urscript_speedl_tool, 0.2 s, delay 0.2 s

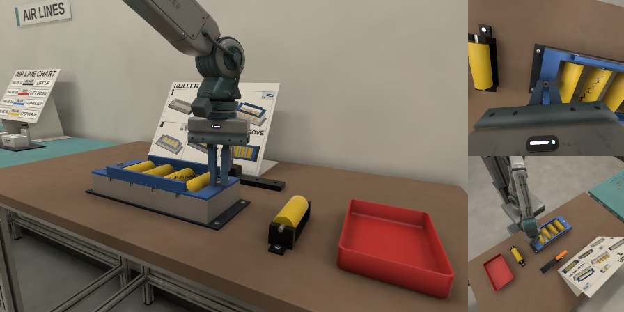R -26 170 510, 0 100 0, -98 0 20, 12. Base. Camera 239, 1 24 97, 100 -2 0

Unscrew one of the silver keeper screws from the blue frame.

speedl(in_tool([-0.001, -0.004, 0.000, 0.00, -0.01, -0.65]), a=5)
rq_move(254)
set_base([0.000, 0.000, 0.00])
